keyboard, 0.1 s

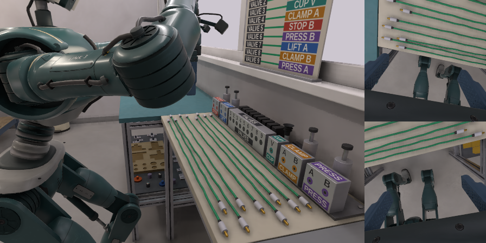R 6 112 572, 0 100 0, 22 0 -98, 110. L 21 103 978, 0 100 0, 22 0 -98, 110. Base. Camera 1184, 0 34 94, 100 0 0

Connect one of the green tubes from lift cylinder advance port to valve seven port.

B 22 5 0.0
